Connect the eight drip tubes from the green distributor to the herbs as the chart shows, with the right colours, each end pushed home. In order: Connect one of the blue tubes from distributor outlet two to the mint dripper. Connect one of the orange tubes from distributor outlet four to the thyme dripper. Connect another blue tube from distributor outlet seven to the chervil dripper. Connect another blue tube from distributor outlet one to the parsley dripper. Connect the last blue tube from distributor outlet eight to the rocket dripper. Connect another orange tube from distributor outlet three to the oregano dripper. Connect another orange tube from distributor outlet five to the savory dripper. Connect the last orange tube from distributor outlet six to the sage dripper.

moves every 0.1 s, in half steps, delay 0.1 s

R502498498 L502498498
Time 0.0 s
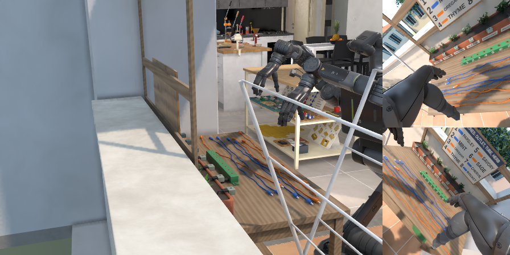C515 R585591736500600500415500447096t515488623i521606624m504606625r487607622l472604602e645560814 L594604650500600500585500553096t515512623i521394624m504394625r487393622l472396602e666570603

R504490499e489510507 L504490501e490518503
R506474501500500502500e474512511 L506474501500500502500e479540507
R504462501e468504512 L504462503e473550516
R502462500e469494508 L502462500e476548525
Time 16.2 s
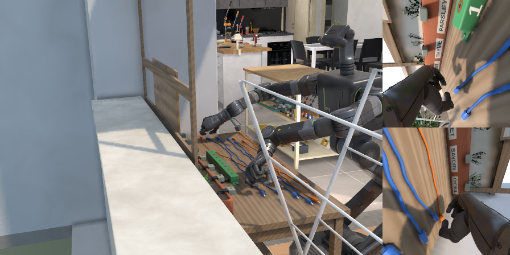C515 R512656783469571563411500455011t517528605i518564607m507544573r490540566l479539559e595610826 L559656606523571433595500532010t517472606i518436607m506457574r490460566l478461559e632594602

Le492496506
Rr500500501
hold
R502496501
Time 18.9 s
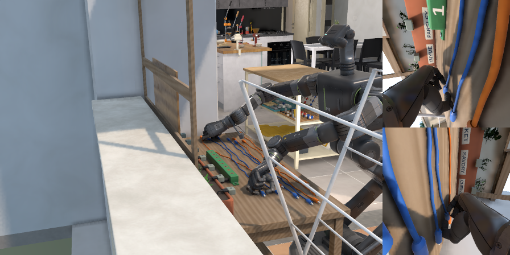C515 R513664784459567562416499446010t517529606i517565608m507544574r490540567l479539560e598611829 L560664606511566426599500515010t517471606i518435608m506456574r490460566l478461560e634596601

Ri500495500 Li500505500
Ri500495500 Lt500499500i500505500
Rt500501500i500495500 Lt500498500i501505500
Rt500499500i500499500 Lt500497500i500501500
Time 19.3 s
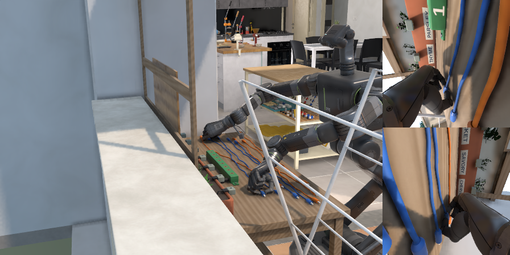C515 R513664784459567562416499446003t517533606i518560608m507544574r490540567l479539560e598611829 L560664606511566426599500515004t517467606i518440608m506456574r490460566l478461560e634596601

Rt501507497i501492496m500500498r500500498l500500498 L504502499t501494497i501507496m500500499r500500499l501500499
Rt502515491i503485490m500500497r500500497 Lt502486492i503515491m500500497r500500497l501500497
Rt503521487i504481486m500500497r500500497l501500497 Lt503480487i505520486m500500497
R504498499t503520488m500500497r500500497 L504500501m500500497r500500497l501500497
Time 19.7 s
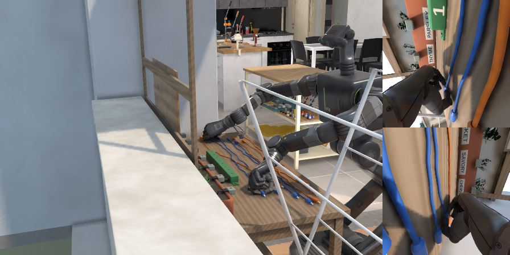C515 R513664784459567562416499446002t517534606i519559608m507544572r490540565l479539559e598611829 L560664606511566426599500515002t517466606i518441608m506456573r490460565l479461558e634596601

R505494497t503521488i503479486m500500497r500500497l501501497 L503494505t503479487i505522486m500500497r500500497
R508486494t503521487m500500497r500500497 L502486509i505522485m500500497r500500497l501499498
R508476492t503519488i504480487m500500497r500500497l500500498 L499476510t503481488i505520486m500500497r500500497l500500498
R508476492502500501500t502515491i503484490m500500497r500500497l500500498 L500478508t502485490i504516489m500500497r500500497l500500498e495484503
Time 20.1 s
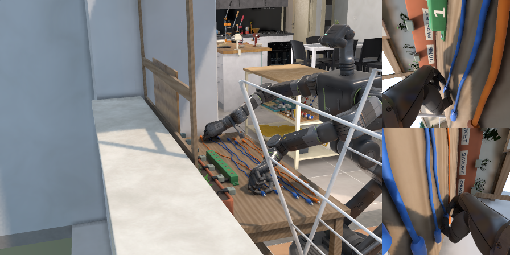C515 R513663783459567562416499446001t518535606i519559608m507544569r490540561l479540555e598611829 L560663607511566426599500515001t518465607i518442609m506456569r490460561l479460555e634596601

Rt501511494i502488493m500500497l500500498 L501486504t501489493i503512492m500500497l500500498
Rt500510494i502490494m500500497r500501497l500501498 Lt500491494i502511493m500500497r500499497l500499498
R500498500m500500497l500501498 Li501511494m500500497l500499498
Rm500501498 Lm500499498
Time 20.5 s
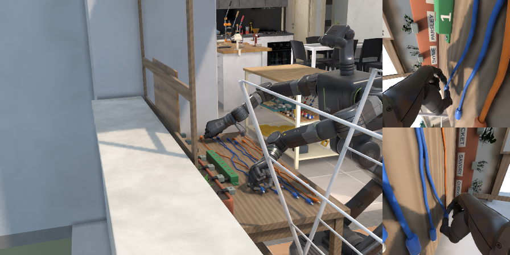C515 R514661783459566563416500446002t518534606i518558608m507544565r491540558l479540553e598611829 L560661608511566426599500515001t518465606i520442608m507456565r490460558l479460552e633594601

Rr499501499l500501499 Lr499498499l500499499
hold
R504490495 L502494501
R505478489r500502500 L502486501
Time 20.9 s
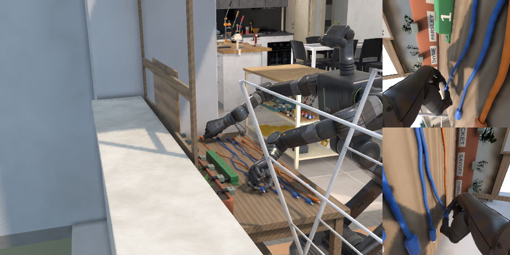C515 R514661783459566563416500446002t518534606i518558608m507545563r490542556l478542551e598611829 L560661608511566426599500515002t517466606i518442608m507455563r490458556l478459551e633594601

R508460479496500499500 L502474499503500503500
R510444470491498494500 L502464499509498506500
R514432456486498490500 L502452499516494509500
R518426441479498484500 L502444499524490513500
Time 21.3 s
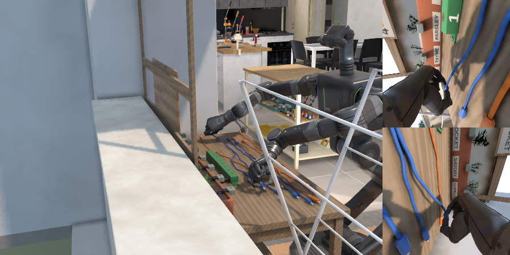C515 R515654779460569561416500446002t518534606i518558608m507545563r490543556l478542551e597609828 L559656608510568427599502515002t517466606i518442608m507455563r490458556l478459551e635592600

R524432426476498481500e473474476 L502440499527488516500
R531442415474498481500t501511494i502489493 L502438499529488516500
R535458408474498481500t501510495i502490494 L501436496529488516500
R539474403474498481500 L500438494528490518500e534478480
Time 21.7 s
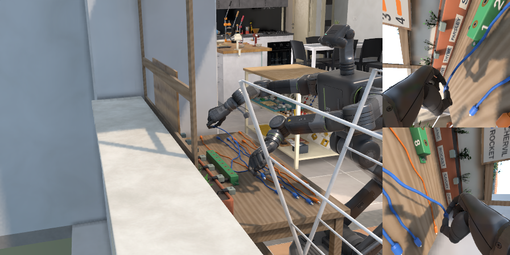C515 R520641764468582548417501444002t518534606i518558608m507545563r490543556l478542551e592604824 L560645609508581441597508524002t517466606i518442608m507455563r490458556l478459551e641588596

R537484400474498481500 L496440491528490518500
R539490401474498481500e469504452 L492442485529488516500
R540492399472498480500e474504451 L485444479529488516500
R539492403474498482500e476508450 L479452471529488516500
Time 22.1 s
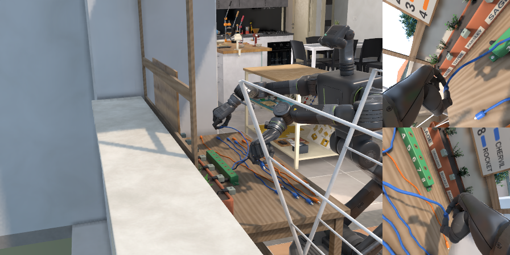C515 R528638743480593532418502443002t518534606i518558608m507545563r490543556l478542551e585605815 L558634607501591459593514533002t517466606i518442608m507455563r490458556l478459551e647585592

R539494403474498482500e477514448 L473460464528488518500
R539494401474498481500e477514446 L467468460528488518500
R539492401472498480500 L466478458528490518500
R539490401472498480500 L465484455528490518500
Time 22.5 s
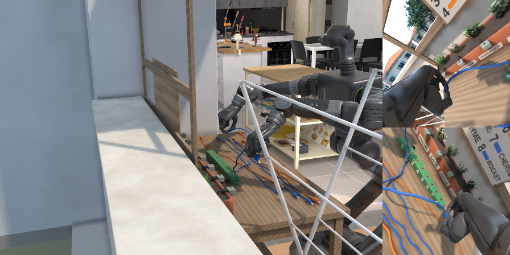C515 R536637722492599514419502441002t518534606i518558608m507545563r490543556l478542551e581607804 L552626601493597478588516544002t517466606i518442608m507455563r490458556l478459551e651584591

R539494403472498480500 L465490455528488518500t502489495i503512493r500499500
R535492402472498482500 L465490455528488518500
R527494400472498482500 L464492457528488518500t502490495i500511493
R515496398474498482500 L464492457526490518500t502489494i497512492
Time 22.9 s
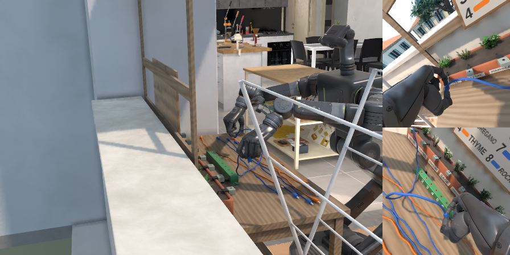C515 R544636701506600495420502440002t518534606i518558608m507545563r490543556l478542551e578611792 L544624592482598498582516554001t517465606i524443608m507455563r490457556l478459551e651586591

R499498398474498481500e493512428 L462492457526490518500t502491496i497510493
R482498398472498480500t501511494i502489493 L463494455528488518500t503490495
R466500404472498482500t501513493i503487492 L464498457529488516500t502487493i503512492
R454504409472498482500t502515491i504485490 L463504459527488516500t502485492i503514491
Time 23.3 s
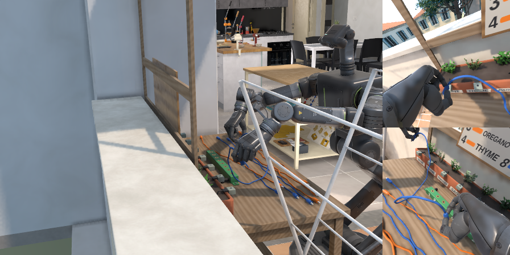C515 R545636679520595477422502438002t518534606i518558608m507545563r490543556l478542551e576614777 L536623583470594515576514564002t518466607i518442608m507455563r490457556l478459551e648589592

R447512413474498482500t502517489i504483488 L467514462526488518500t501486492i503513492r500500499
R444524416474498482500t502520488i504481487 L472528467528488518500t501489494i502511493
R456538434472498482500t503521486i505479485 L482538476528488518500i502511494
R471552461472500482500 L492538490528488518500i501510494
